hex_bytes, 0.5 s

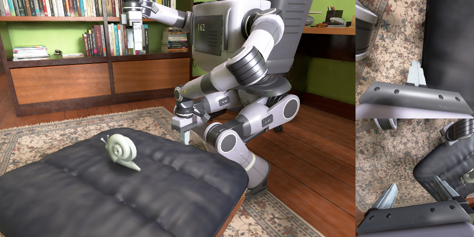R -170 79 990, 0 100 0, 41 0 -91, 94. L 24 440 849, 0 100 0, -69 0 -73, 0. Camera 806, 0 36 93, 100 0 0

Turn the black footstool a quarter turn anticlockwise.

800800800800800800000813956838800800800FEA
